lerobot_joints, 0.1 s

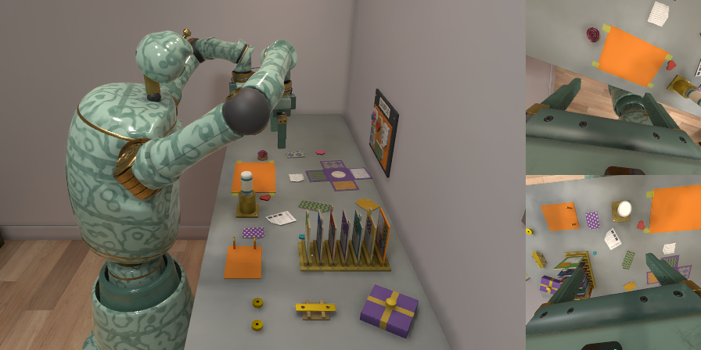R joints 142 26 -96 99 -95 117 -146, 461 -85 276, 0 0 -100, 0 100 0, 110. L joints 152 60 -111 127 158 -115 101, 397 254 219, 0 0 -100, 0 -100 0, 110. Torso joints 194. Base. Camera 281 -1113 713, 12 87 -47, 99 -14 -1
{"right_j1.pos": 141.9, "right_j2.pos": 25.6, "right_j3.pos": -96.3, "right_j4.pos": 98.6, "right_j5.pos": -95.1, "right_j6.pos": 116.7, "right_j7.pos": -146.4, "right_grip.pos": 100, "left_j1.pos": 152.2, "left_j2.pos": 60.1, "left_j3.pos": -110.8, "left_j4.pos": 126.5, "left_j5.pos": 158.0, "left_j6.pos": -114.7, "left_j7.pos": 101.2, "left_grip.pos": 100, "t1.pos": 194.1, "forward.pos": 0.0, "left.pos": 0.0, "turn_left.pos": 0.0}

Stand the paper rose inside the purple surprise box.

{"right_j1.pos": 141.9, "right_j2.pos": 25.6, "right_j3.pos": -96.2, "right_j4.pos": 98.7, "right_j5.pos": -95.1, "right_j6.pos": 116.7, "right_j7.pos": -146.3, "right_grip.pos": 100, "left_j1.pos": 152.2, "left_j2.pos": 60.1, "left_j3.pos": -110.8, "left_j4.pos": 126.6, "left_j5.pos": 158.1, "left_j6.pos": -114.7, "left_j7.pos": 101.2, "left_grip.pos": 100, "t1.pos": 194.1, "forward.pos": 20.2, "left.pos": 13.2, "turn_left.pos": 1.5}
